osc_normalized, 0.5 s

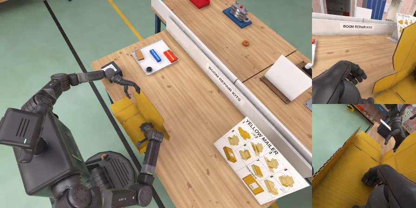R 425 3 817, 1 0 -100, 3 100 0, 55, tips 16 8 124, 21 80 125, 4 77 124, -13 82 122, -27 84 109. L 491 275 859, -9 -70 -71, -98 19 -6, 46, tips 15 -16 125, 21 -77 126, 4 -77 125, -12 -78 122, -27 -80 109. Base. Camera 243 -389 2060, 26 39 -89, 85 -53 1

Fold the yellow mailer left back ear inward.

[0.001, -0.003, 0.000, 0.000, 0.000, 0.000, 0.14, -0.004, -0.078, 0.011, -0.002, 0.039, 0.003, 0.000, 0.017, 0.005, 0.000, 0.000, 0.000, 0.000, 0.000, 0.000, -0.073, -0.309, -0.069, 0.003, 0.017, 0.066, 0.04, 0.000, 0.000, 0.000, 0.000, 0.000, 0.000, 0.000, 0.000, 0.000, 0.000, 0.000, 0.000, 0.000, 0.000, 0.000, 0.000, 0.000, 0.000]
